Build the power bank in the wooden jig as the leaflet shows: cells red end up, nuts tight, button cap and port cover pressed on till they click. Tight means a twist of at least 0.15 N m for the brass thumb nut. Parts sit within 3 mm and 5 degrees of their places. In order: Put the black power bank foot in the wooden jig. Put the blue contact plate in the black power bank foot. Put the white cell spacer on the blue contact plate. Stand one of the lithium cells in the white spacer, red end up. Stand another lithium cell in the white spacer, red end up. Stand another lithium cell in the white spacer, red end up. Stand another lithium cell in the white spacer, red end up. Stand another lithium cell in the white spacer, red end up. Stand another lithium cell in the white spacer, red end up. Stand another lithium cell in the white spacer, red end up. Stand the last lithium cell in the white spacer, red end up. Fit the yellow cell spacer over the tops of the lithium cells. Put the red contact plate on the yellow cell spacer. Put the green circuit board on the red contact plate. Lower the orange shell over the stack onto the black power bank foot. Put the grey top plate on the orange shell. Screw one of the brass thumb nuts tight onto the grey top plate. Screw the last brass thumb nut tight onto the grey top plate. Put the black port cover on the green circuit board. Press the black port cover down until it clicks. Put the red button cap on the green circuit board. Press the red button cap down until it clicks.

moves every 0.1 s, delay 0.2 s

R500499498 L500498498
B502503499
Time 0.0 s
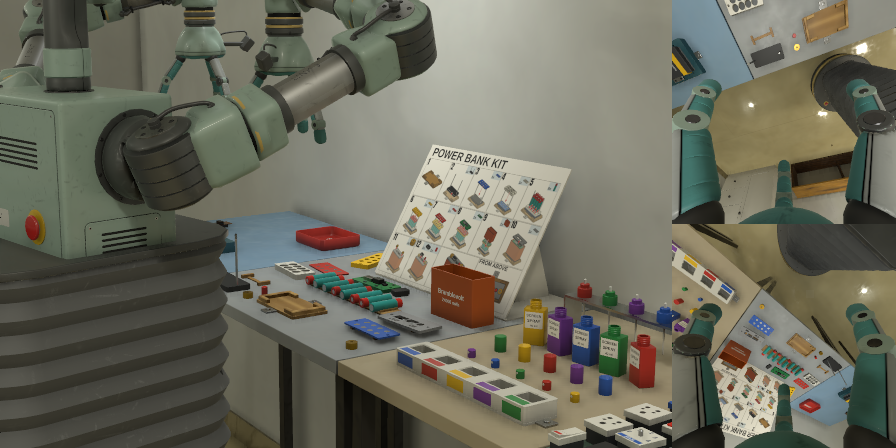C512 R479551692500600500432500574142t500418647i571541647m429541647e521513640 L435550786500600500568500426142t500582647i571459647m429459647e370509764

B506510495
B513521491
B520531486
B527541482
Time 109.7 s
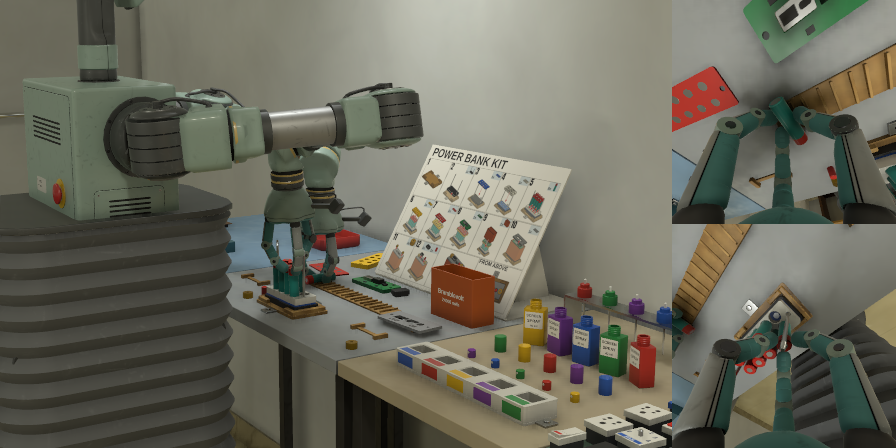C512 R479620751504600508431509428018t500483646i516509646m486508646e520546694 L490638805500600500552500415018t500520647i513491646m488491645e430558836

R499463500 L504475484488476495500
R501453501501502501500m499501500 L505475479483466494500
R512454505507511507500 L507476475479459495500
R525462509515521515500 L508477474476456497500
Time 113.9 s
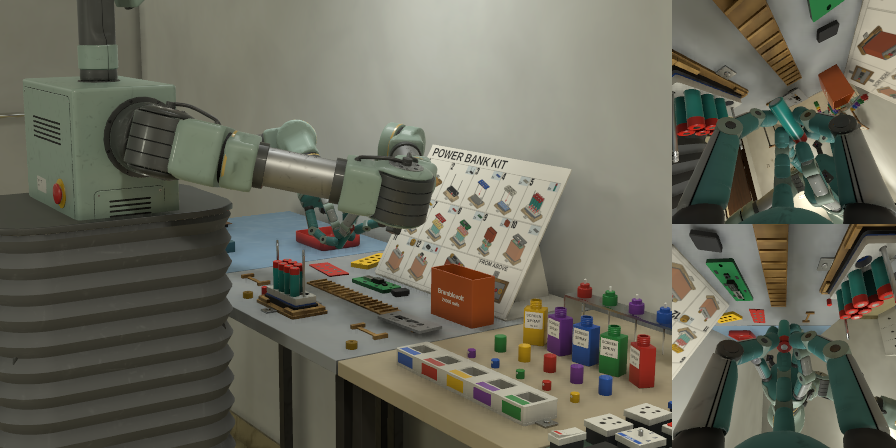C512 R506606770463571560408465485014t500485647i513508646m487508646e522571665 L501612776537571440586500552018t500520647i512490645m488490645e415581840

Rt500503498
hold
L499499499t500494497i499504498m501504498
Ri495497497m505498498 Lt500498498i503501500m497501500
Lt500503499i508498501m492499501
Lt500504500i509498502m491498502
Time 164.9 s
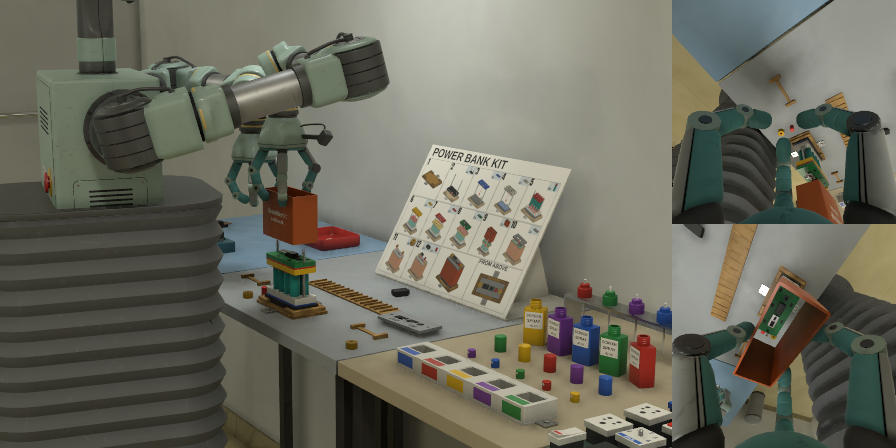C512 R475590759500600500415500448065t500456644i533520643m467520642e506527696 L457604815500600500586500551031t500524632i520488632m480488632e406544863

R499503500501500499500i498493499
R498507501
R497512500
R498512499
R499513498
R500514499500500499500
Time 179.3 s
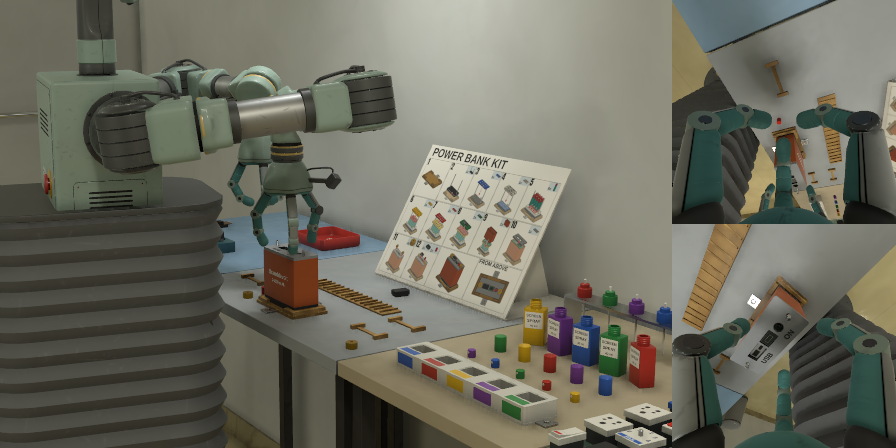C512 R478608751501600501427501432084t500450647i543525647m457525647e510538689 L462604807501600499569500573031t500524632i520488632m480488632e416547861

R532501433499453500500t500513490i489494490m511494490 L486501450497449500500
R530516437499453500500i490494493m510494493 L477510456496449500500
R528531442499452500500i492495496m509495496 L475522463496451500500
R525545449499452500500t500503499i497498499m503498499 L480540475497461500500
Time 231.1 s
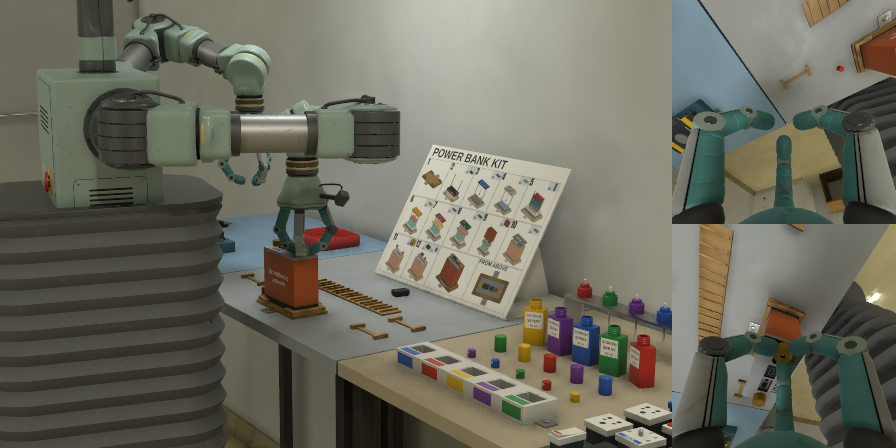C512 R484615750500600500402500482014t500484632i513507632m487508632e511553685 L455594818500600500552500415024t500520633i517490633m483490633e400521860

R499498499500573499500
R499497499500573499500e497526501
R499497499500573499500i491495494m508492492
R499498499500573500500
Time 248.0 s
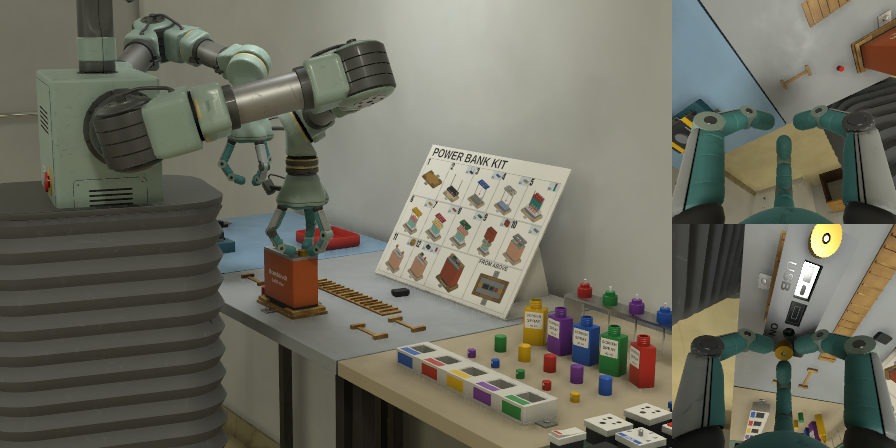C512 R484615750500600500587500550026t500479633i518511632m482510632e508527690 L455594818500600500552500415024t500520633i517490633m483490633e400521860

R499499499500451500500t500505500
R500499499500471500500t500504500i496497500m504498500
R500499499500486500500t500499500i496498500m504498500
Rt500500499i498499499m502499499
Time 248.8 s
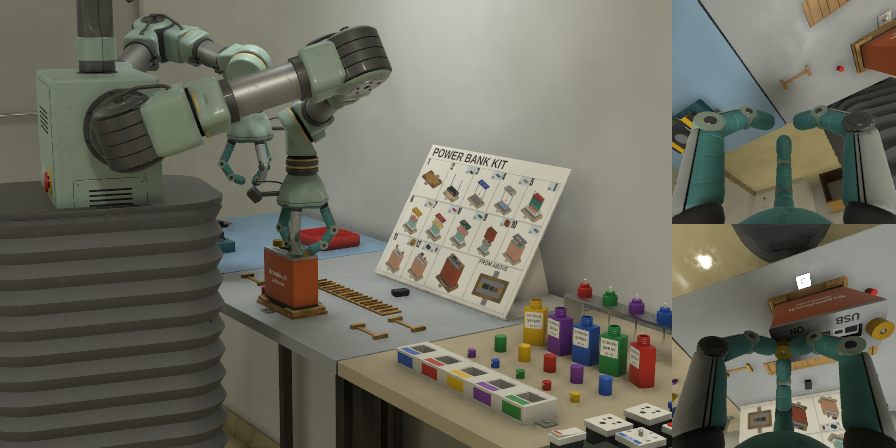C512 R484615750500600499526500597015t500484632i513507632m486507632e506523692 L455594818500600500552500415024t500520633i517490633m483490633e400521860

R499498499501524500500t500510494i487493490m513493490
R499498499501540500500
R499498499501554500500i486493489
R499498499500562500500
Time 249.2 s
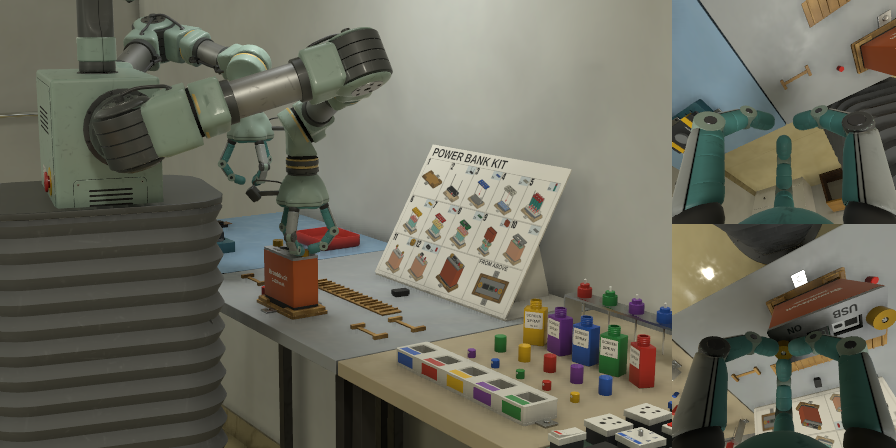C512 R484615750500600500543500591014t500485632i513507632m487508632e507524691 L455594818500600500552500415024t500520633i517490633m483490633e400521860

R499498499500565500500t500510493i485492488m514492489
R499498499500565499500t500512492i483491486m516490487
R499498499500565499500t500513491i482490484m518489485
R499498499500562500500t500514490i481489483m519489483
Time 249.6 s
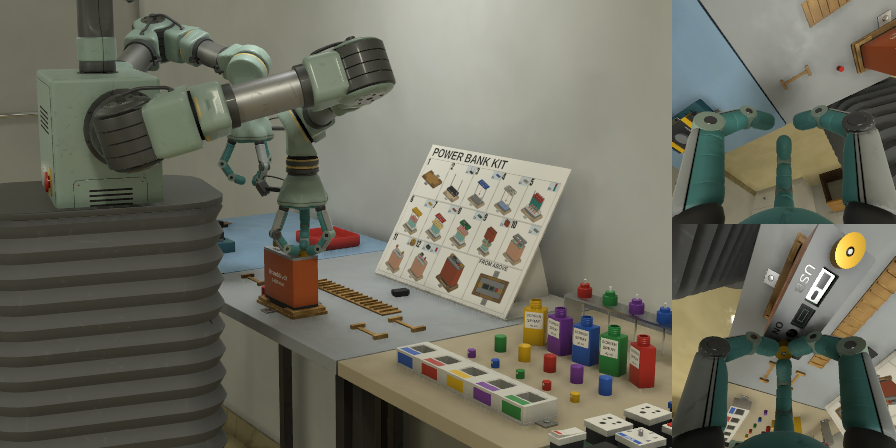C512 R484615750500600500593500538014t500485632i513507632m487508632e508527690 L455594818500600500552500415024t500520633i517490633m483490633e400521860

R499498499501559500500
R499498499501554500500t500511493i484491488m515491488
R499499499500549499500t500510493i485492488m514491488
R499499499500546500500t500509494i486492489m513492490
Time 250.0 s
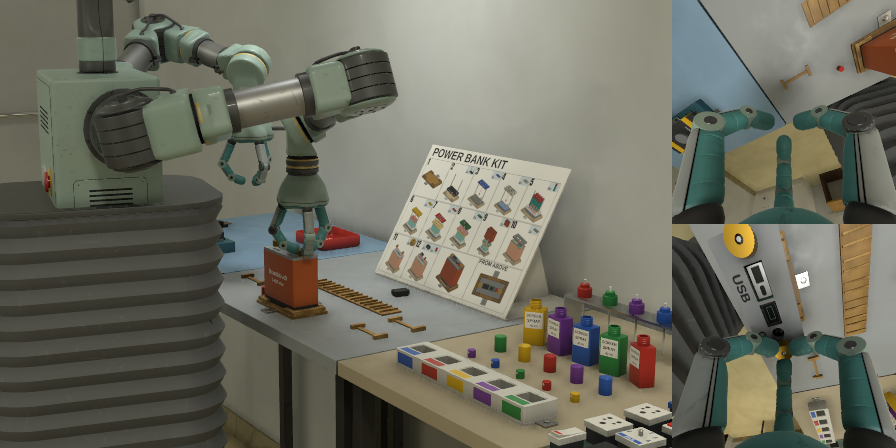C512 R484615750500600500590500457014t500485632i513507632m487508632e509532688 L455594818500600500552500415024t500520633i517490633m483490633e400521860

R499499499500545500500t500510493i484493487m513490488e503515497
R499498499500546500500
R499498499500546500500t500511492i482492485m515488486
R499498499500546500500t500513491i480491483m517487484
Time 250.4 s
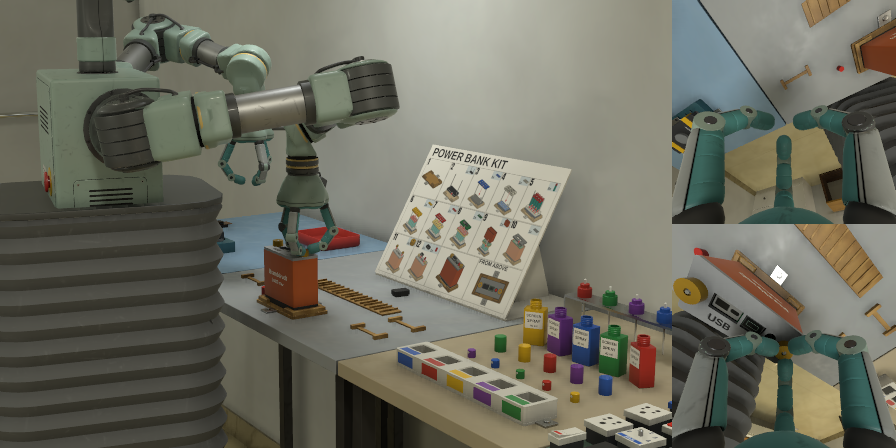C512 R484615750500600500559500419014t500485632i514506632m488509632e510535688 L455594818500600500552500415024t500520633i517490633m483490633e400521860

R499499499500546500500t500514490i479491482m517487483
R499498499500546499500m517486483
R499499499500544499500i478492482
R499498499500535500500
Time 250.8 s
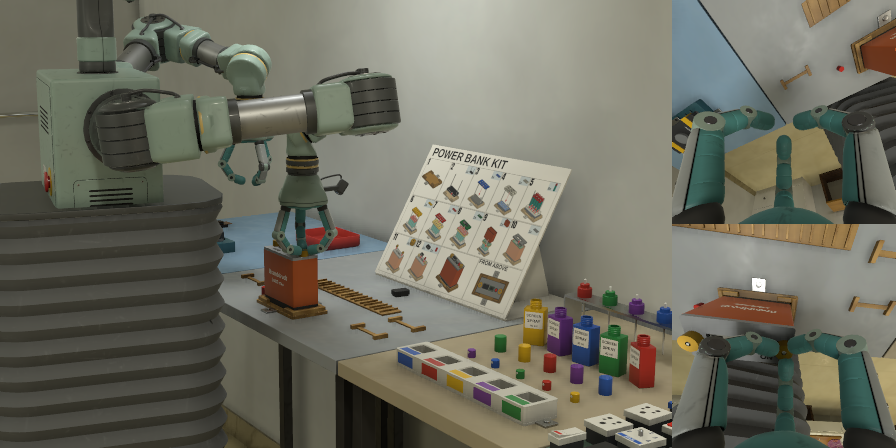C512 R484615749500600499499499400014t500485632i515504632m489510632e511541687 L455593818500600500552500415024t500520633i517490633m483490633e400521860

R499498499501525500500t500513490i476495481m515483483
R499498499501518500500
R499498499500516500500
R499499499500498500500
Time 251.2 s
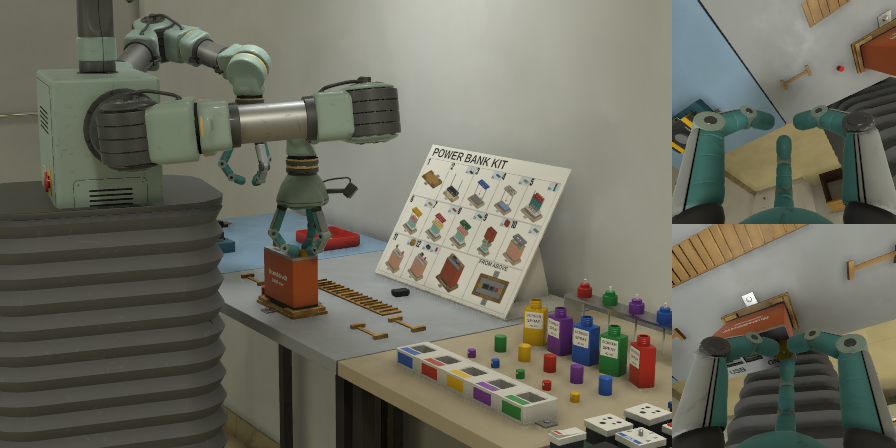C512 R484615749500600500467500406014t500485632i515504632m489511632e511543686 L455594818500600500552500415024t500520633i517490633m483490633e400521860

hold
Rt500513491i476496482m515482483
hold
hold
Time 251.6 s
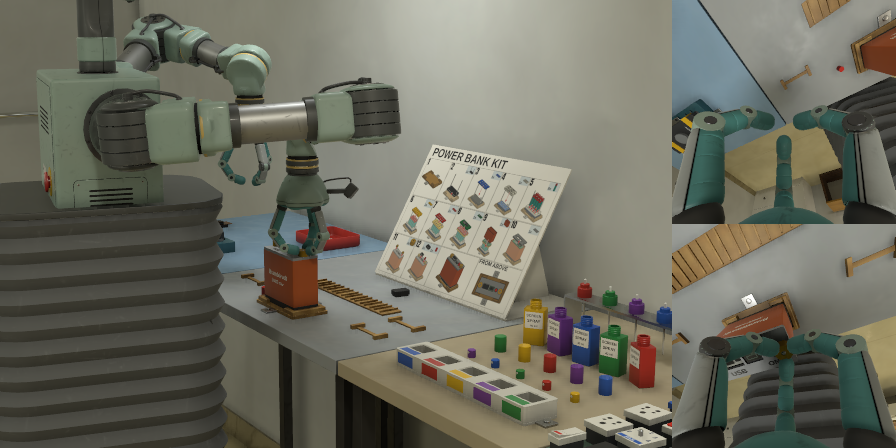C512 R484615749500600500466500406014t500485632i514504632m488510632e511544686 L455594818500600500552500415024t500520633i517490633m483490633e400521860

Rt500510493i482494486m514489487 L507503495500505500500t500504500i503498500m496498500
Rt500503498i493499496m505495496 L517508490500512500500t500507500i506497500m494496500
Rt500499500i501500500m499500500 L530516483500521500500
Rt500498500i502501500m498501500 L540521478500527500500m496498500
Rt500496500i503502500m496502500 L548526473500532500500
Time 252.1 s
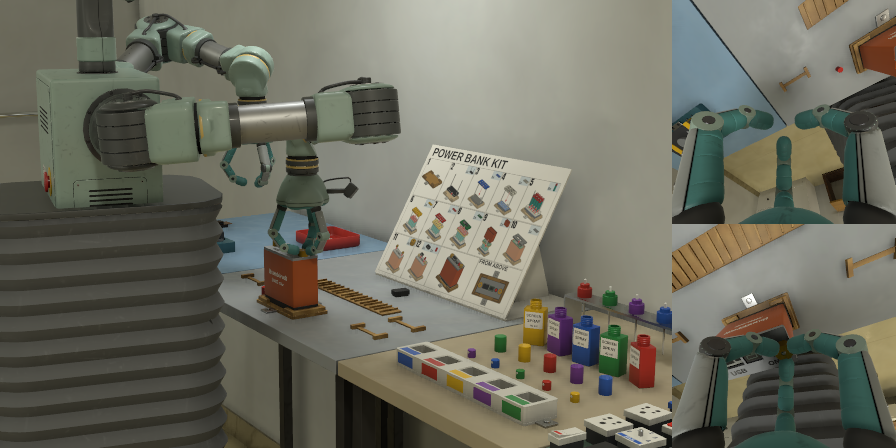C512 R484615749500600500466500406014t500485632i515504632m488510632e511544686 L459595816500600500544500410032t500525633i521488633m479488633e407520858

R500497498t500499500i499500500m499500500 L554528470500536499500
R502490495t500495500i504503500m496502500 L556530469500538499500
R506481490t500487501i510508500m489505500 L557530469500538499500
R515476479t500487502i510509500m489504501 L556530469500538499500
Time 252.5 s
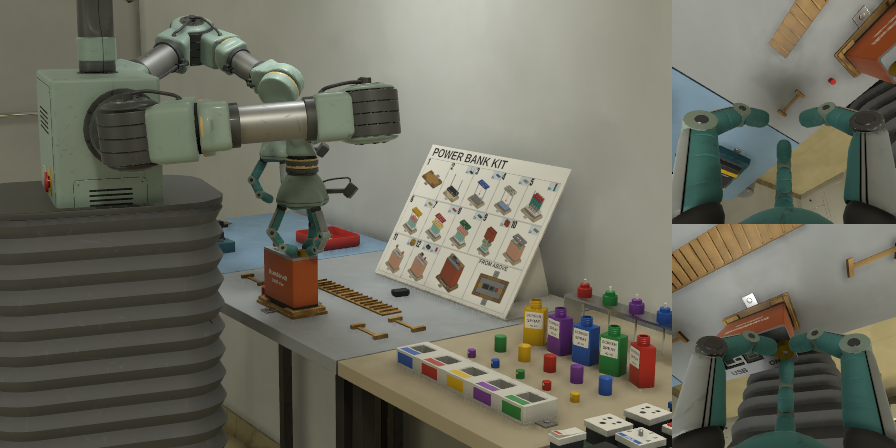C512 R484615750500600500466500406020t500482632i517505632m486511632e511544686 L473604809499600500512500401038t500527633i523487633m477487633e424522853

R525475467t500491501m491503501 L556529468500538499500
R536475456t500497500i503504500 L556530469500539499500
R541475450 L557530469500539499500
R543476447m499500500 L557530469500539499500
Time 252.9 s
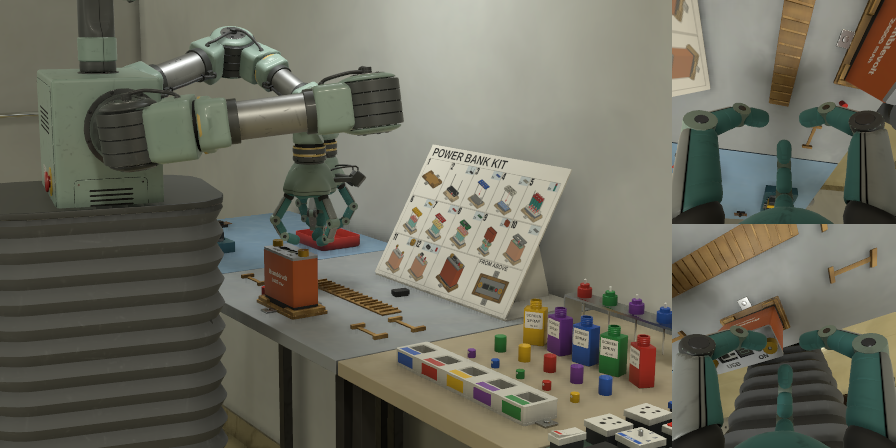C512 R488608744500600500466500406042t500470633i526513632m476515632e512538678 L494615798499600500465500406038t500527633i523487633m477487633e445528840

R543476448 L556529470500538499500
R539478452 L550528473500535499500
R534480458 L543525477500530499500
R526485468 L532521483500523499500
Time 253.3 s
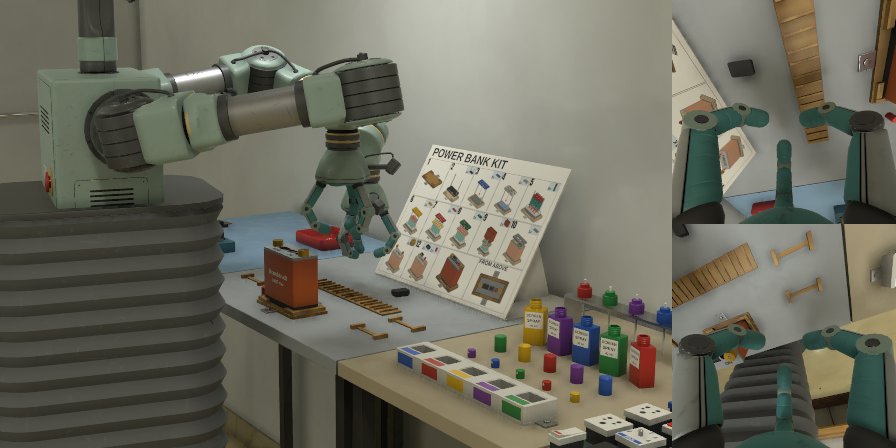C512 R504599726500600500466500406045t500469633i527515632m474515633e509532656 L515626787499600500426499433038t500527633i523487633m476487633e462538823

R518489477 L521517489500515499500
R509493488 L510510496500508499500
R503496496
L499499501
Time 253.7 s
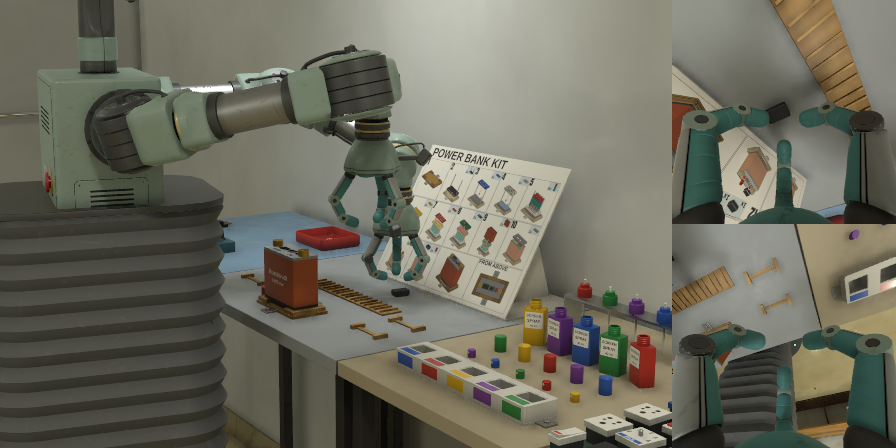C512 R515594713500600500466500406045t500469633i527515632m474515633e505529643 L528635780499600500409499459038t500527633i523487633m476487633e470548808

hold
hold
hold
hold
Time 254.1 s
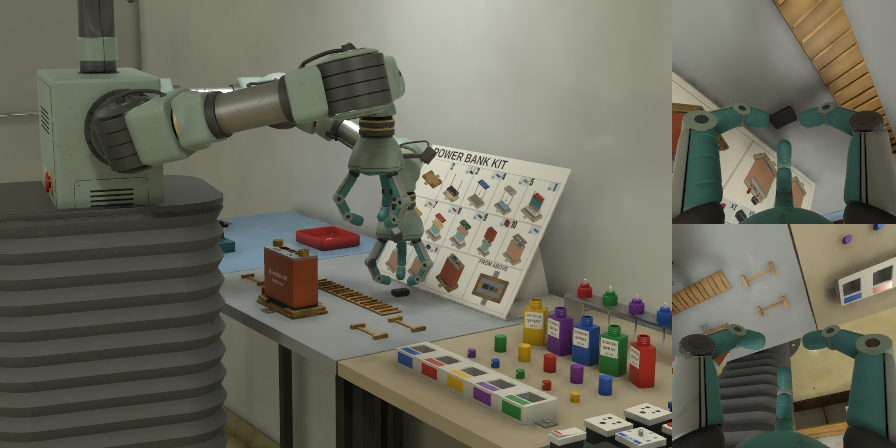C512 R516593711500600500466500406045t500469633i527515632m474515633e505528642 L529636780500600500408500461038t500527633i523487633m476487633e470549807

R498499501 L498498501
R498499502 L498498502
hold
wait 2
L498506501
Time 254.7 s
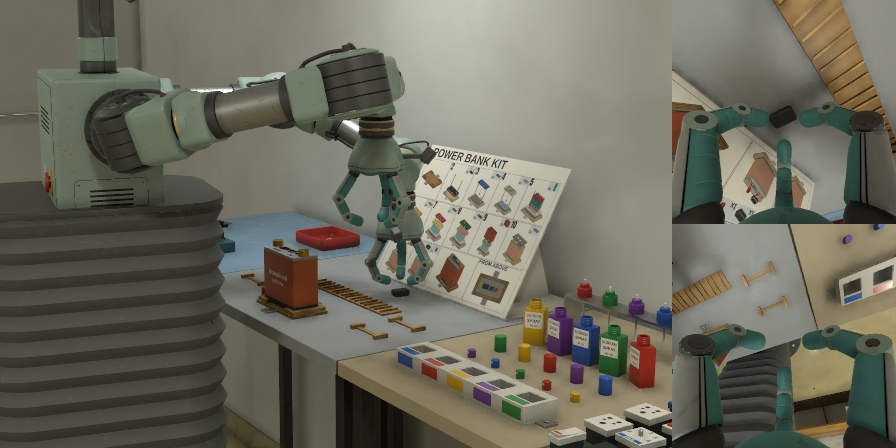C512 R516593712500600500466500406045t500469633i527515633m474515633e505528642 L529636780500600500408500461038t500527633i523487633m476487633e470549808

L497513502
L497518503
L498515503
L499509502
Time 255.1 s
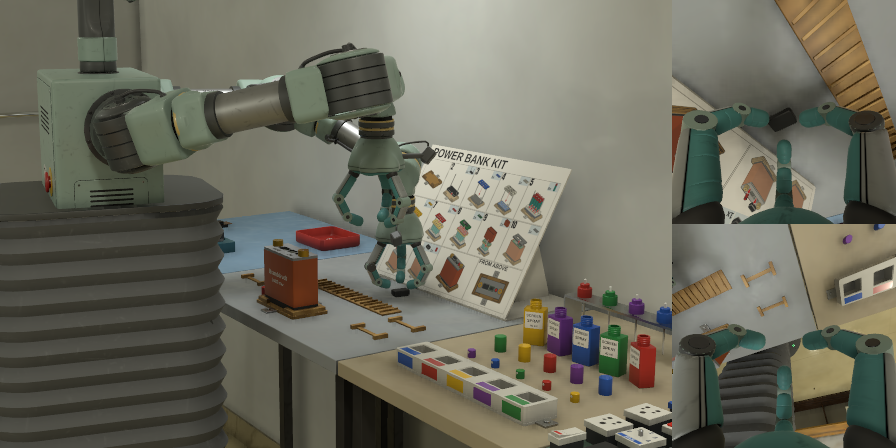C512 R516593712500600500466500406045t500469633i527515632m474515633e505529642 L529639780500600500408500461038t500527633i523487633m476487633e470551807

hold
L498500500
hold
Lt500491500i492504500m507504500
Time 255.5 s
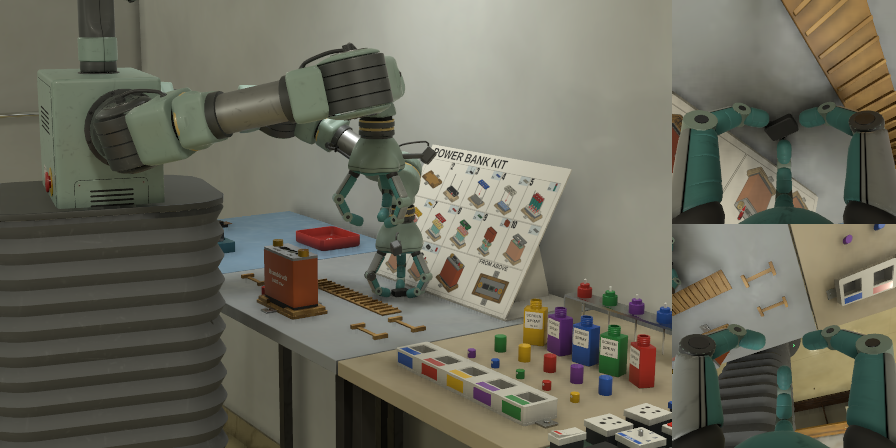C512 R516593712500600500466500406045t500469633i527515632m474515633e505529642 L529643781500600500408500461038t500527633i523487633m476487633e470554807

Lt500498499i498501499m502501499
Lt500496498i495503497m505503497
Lt500497500i495503500m505502500
Lt500494501i496502501m503502501
Lt500498501i497502501m503501501
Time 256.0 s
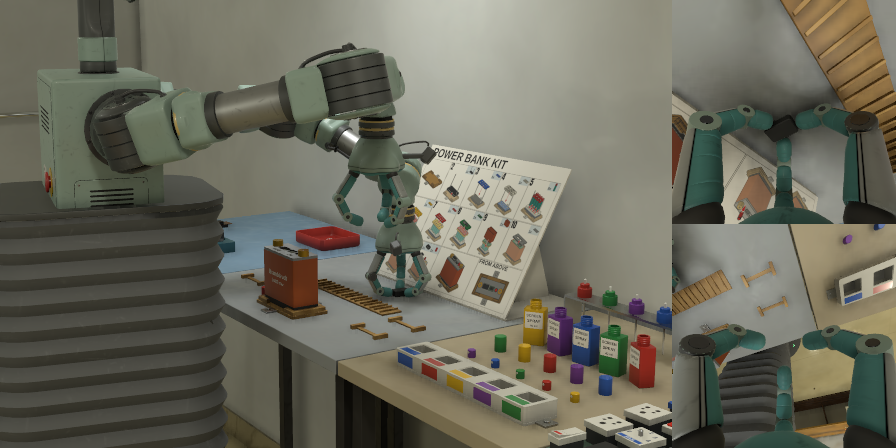C512 R516593712500600500466500406045t500469633i527515632m474515633e505529642 L529643781500600500408500461028t500522631i519489631m481489631e470554807

Lt500501500i499501499m501501499
Lt500500498i495503496m505503496
Lt500496497i492504494m508504495
Lt500495496m508504495
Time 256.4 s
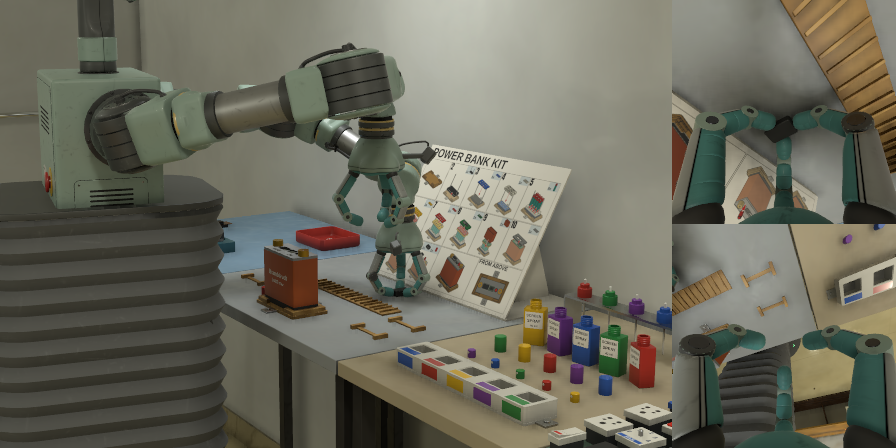C512 R516593712500600500466500406045t500469633i527515633m474515633e505529642 L529643781500600500408500461023t500520633i516491633m483490632e470554807

R498498501 Lt500496497m507503496
hold
Lt500497499
hold
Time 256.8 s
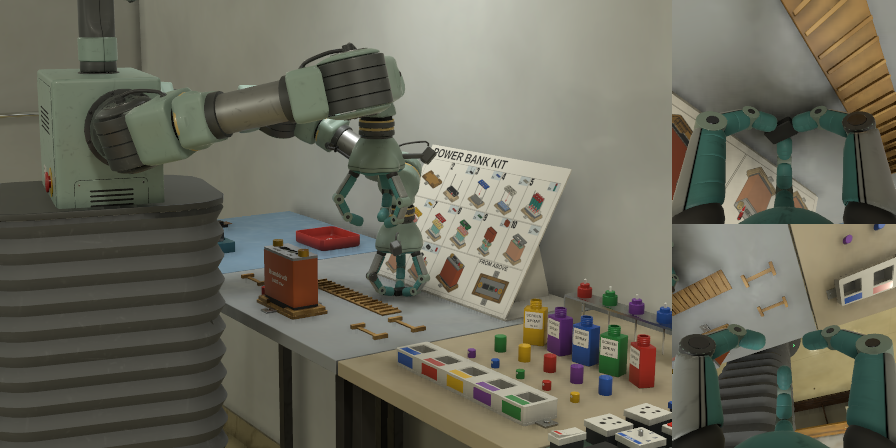C512 R516593712500600500466500406045t500469633i527515632m474515633e505528642 L529643781500600500408500461020t500519630i515492631m484491631e470554807

hold
L498495500
L497490500500499500500
L494479499500494500500
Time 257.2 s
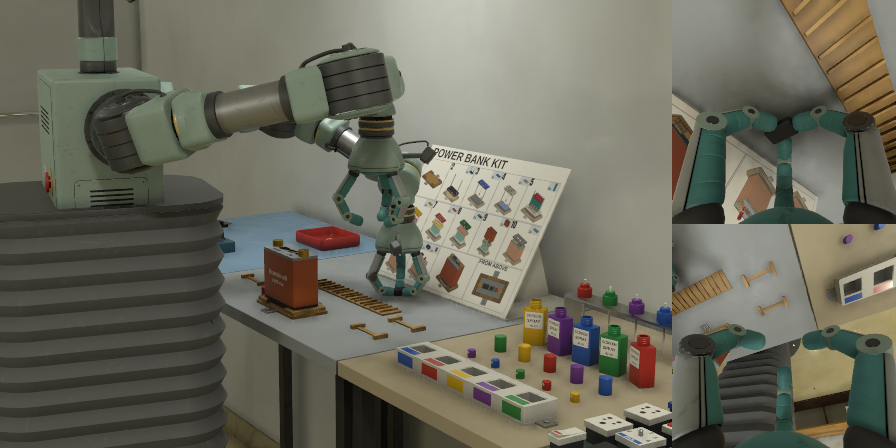C512 R516593712500600500466500406045t500469633i527515632m474515633e505528643 L529643781500600500408500461021t500519631i515492631m484491631e470554807

L488468498500486500500
L479454495500473500500
L470445492499462500500
L462439489499454500500
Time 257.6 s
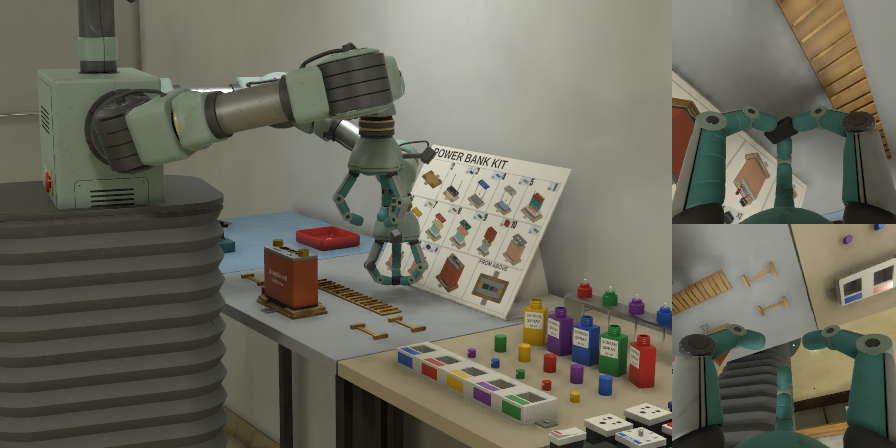C512 R516593712500600500466500406045t500469633i527515632m474515633e505528643 L527635780500600500412500452021t500519631i515492631m484491631e470549809

L457439487499451500500
L449447485500449500500
L442459483500449501500
L435479481500450501500
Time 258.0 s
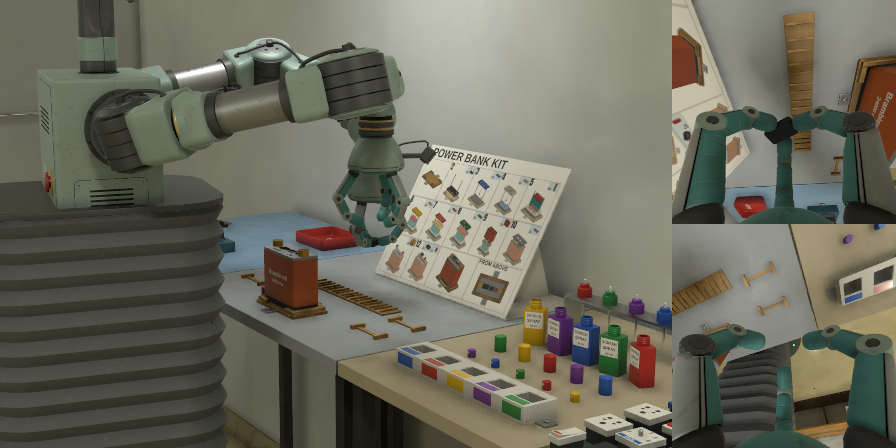C512 R516593712500600500466500406045t500469633i527515632m474515633e505528642 L514615776501600500450500413021t500519631i515492631m484491631e464532818

L433495480499452501500e488509522
L435507481499455501500e494525520
L441512482499458501500e498528515
L453513486500466501500e502521505
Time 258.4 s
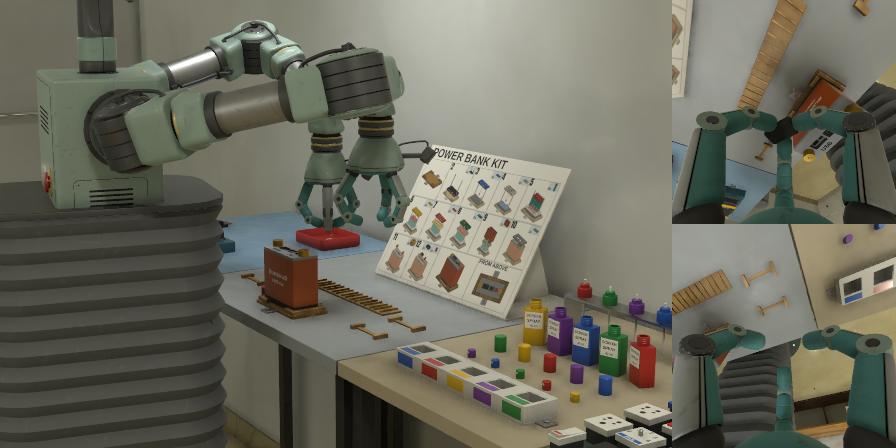C512 R516593712500600500466500406045t500469633i527515632m474515633e505528643 L492608769501600500508500400020t500519631i515492631m484491631e457524825

L466514489500476500500
L481510494500487500500
Lm507502496
L497501500500498501500
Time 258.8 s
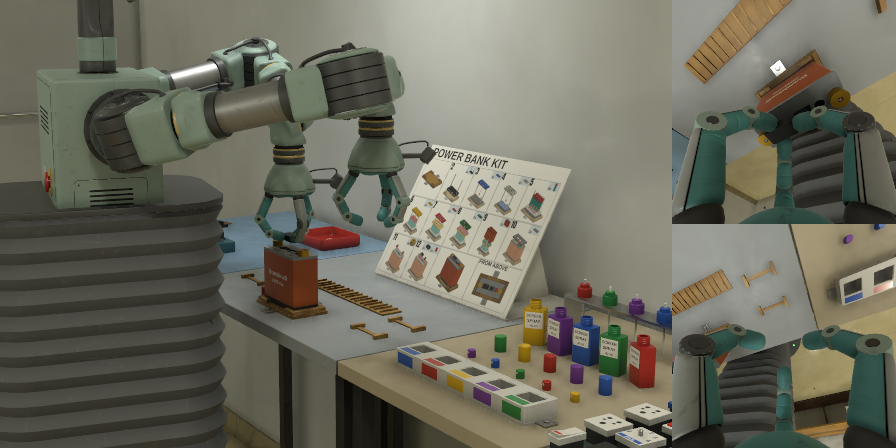C512 R516593712500600500466500406045t500469633i527515632m474515633e505528643 L476613764501600500545499411020t500519631i515492631m484491631e457532828

hold
hold
hold
L499498500
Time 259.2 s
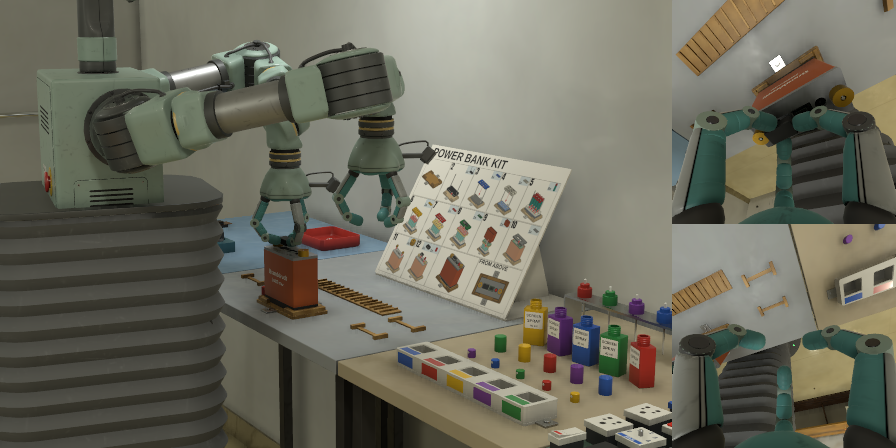C512 R516593712500600500466500406045t500469633i527515632m474515633e505528643 L475614764500600500548500412020t500519631i516492631m484491631e457534828

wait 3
L498501501499501499500
L497502501498501498500
hold
hold
L499502500
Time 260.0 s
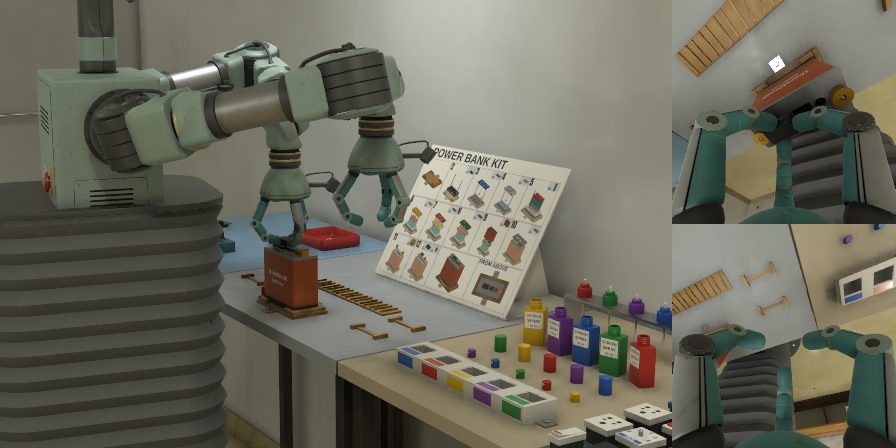C512 R516593712500600500466500406045t500469633i527515632m474515633e505528643 L475614764501600499547499412020t500519631i516492631m484491631e457534829

L499504500
L499505500i492502496
hold
hold
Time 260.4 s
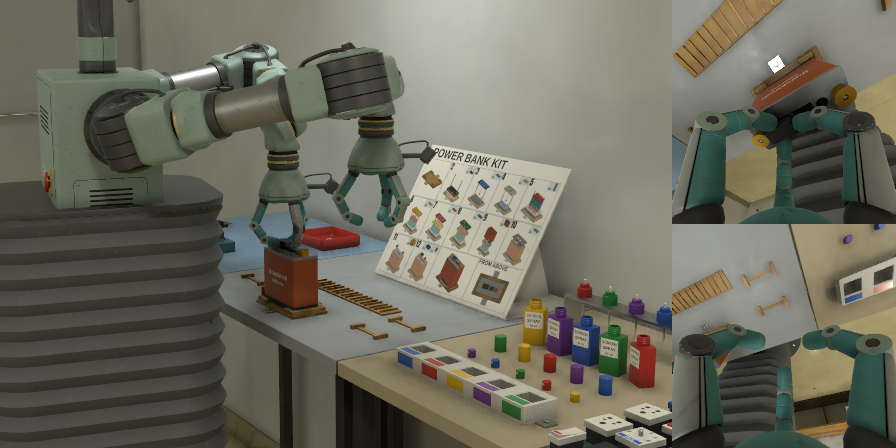C512 R516593712500600500466500406045t500469633i527515632m474515633e505528643 L475615764501600498547498412020t500519631i516492631m484491631e456536830

hold
Lt500498499i494502497m505502497
Lt500499500i498501499m502501499
L499498500t500501500i501500500m499500500
Lt500502500i502499500m498499500
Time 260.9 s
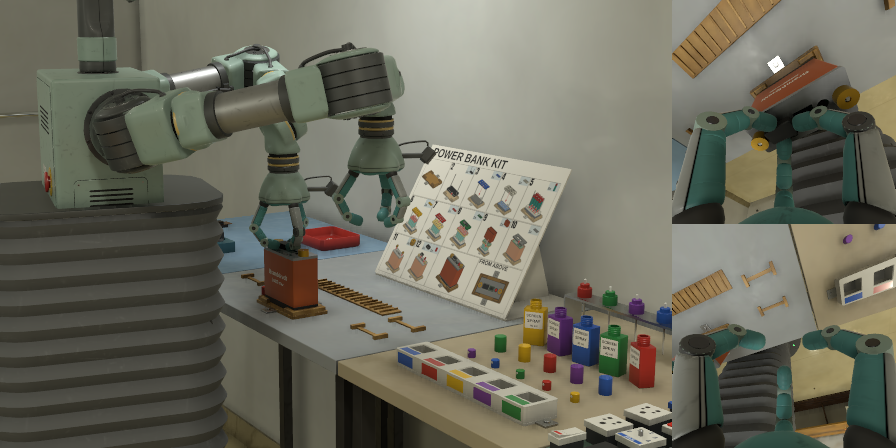C512 R516593712500600500466500406045t500469633i527515632m474515633e505528643 L475616764501600498547498412021t500519631i516491631m484491631e457536830

Lt500504500i503498500m497498500
Lt500504500i503498500m497498500
Lt500504500i504497500m496497500
Lt500503501i504497501m497498501
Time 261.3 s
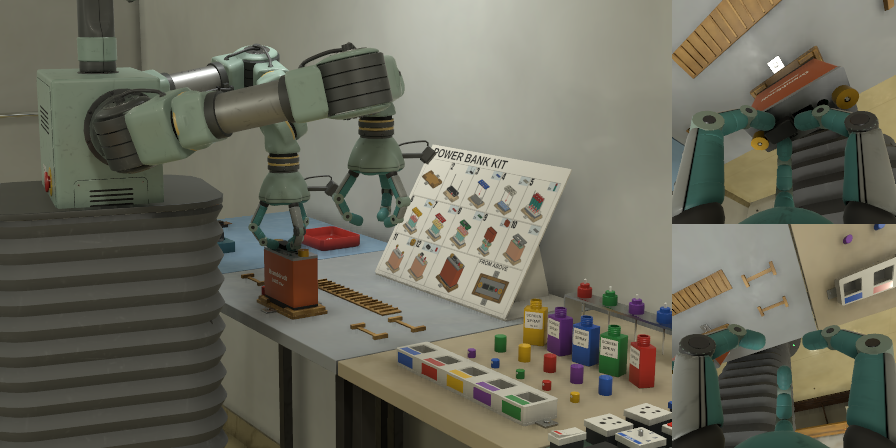C512 R516593712500600500466500406045t500469633i527515632m474515633e505528643 L475616764501600498547498412028t500523631i519490632m481490631e457536830

hold
Lm499499501
hold
L499498501
L499496501
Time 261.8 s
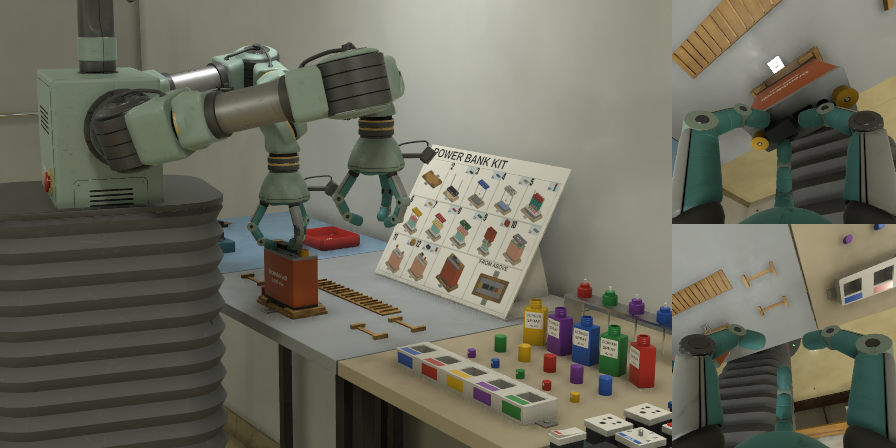C512 R516593712500600500466500406045t500469633i527515632m474515633e505528643 L475616764501600498547498412035t500526632i522487632m478487632e457536830

L499491501
L498486500
L497488501501500501500
L497492503502500501500
L497497503
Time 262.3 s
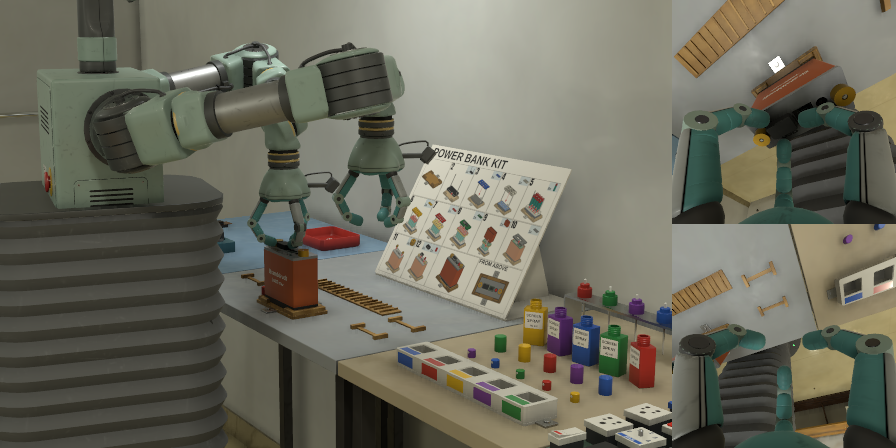C512 R516593712500600500466500406045t500469633i527515632m474515633e505528643 L475613764501600498547498412035t500526632i522487632m478487632e456534830

hold
hold
Lt500495500i497502500m503502500
Lt500487500i490506500m510506500
